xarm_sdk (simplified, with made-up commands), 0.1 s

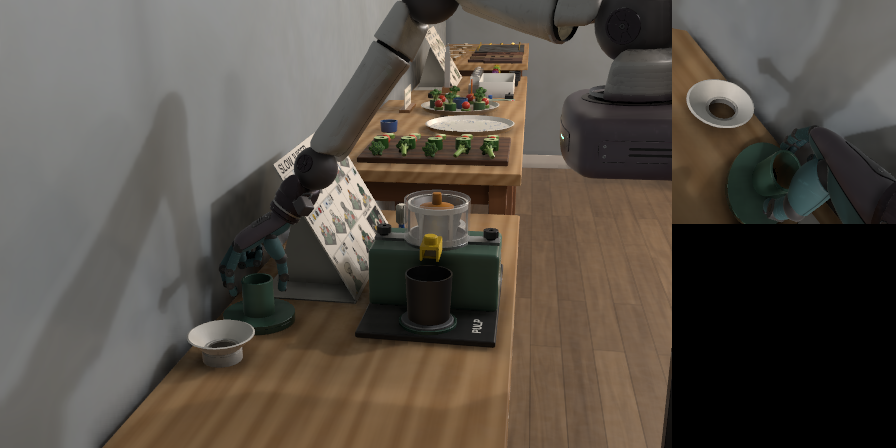R 665 -29 66, 0 0 -100, 95 33 0, 71, tips 15 4 124, 24 90 125, 6 90 126, -10 40 66, -21 40 59. Base. Camera 198 1226 603, 23 -92 -30, -97 -24 -3
arm.set_servo_cartesian([664.7, -29.2, 66.2, 180.0, 0.0, 109.0])
arm.set_gripper_position(631)
arm.move_thumb(14.9, 3.5, 124.1)
arm.move_index(23.9, 89.6, 125.1)
arm.move_middle(6.5, 90.0, 125.8)
arm.move_ring(-10.0, 40.2, 66.3)
arm.move_little(-21.2, 39.6, 59.0)
base.move(0.0, 0.0, 0.0)

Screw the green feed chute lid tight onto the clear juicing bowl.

arm.set_servo_cartesian([664.7, -29.1, 66.2, 180.0, 0.0, 109.0])
arm.set_gripper_position(532)
arm.move_thumb(14.9, 9.5, 124.1)
arm.move_index(23.9, 83.6, 125.1)
arm.move_middle(6.5, 85.0, 124.8)
arm.move_little(-21.6, 39.5, 58.4)
base.move(-0.1, -0.2, 0.0)
